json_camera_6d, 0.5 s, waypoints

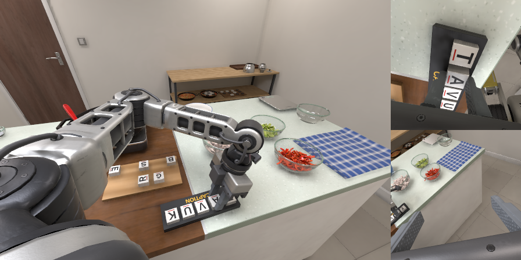R 366 127 -43, 27 5 96, 94 23 -27, 110. L 57 190 431, -27 85 45, 32 52 -79, 31. Base. Head 43 33. Camera 430, 0 -84 -54
{"right": {"position": [0.366, 0.127, -0.043], "rotation": [0.230, -0.973, -0.013, 0.936, 0.225, -0.272], "gripper": 0.110}, "left": {"position": [0.057, 0.190, 0.431], "rotation": [0.908, 0.077, 0.411, 0.316, 0.519, -0.794], "gripper": 0.031}, "base": [0.000, 0.000, 0.000], "head": [0.748, 0.575]}

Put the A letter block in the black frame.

{"right": {"position": [0.366, 0.127, -0.043], "rotation": [0.230, -0.973, -0.013, 0.936, 0.225, -0.272], "gripper": 0.110}, "left": {"position": [0.057, 0.194, 0.434], "rotation": [0.908, 0.076, 0.411, 0.316, 0.519, -0.794], "gripper": 0.041}, "base": [0.000, 0.000, 0.000], "head": [0.747, 0.575]}
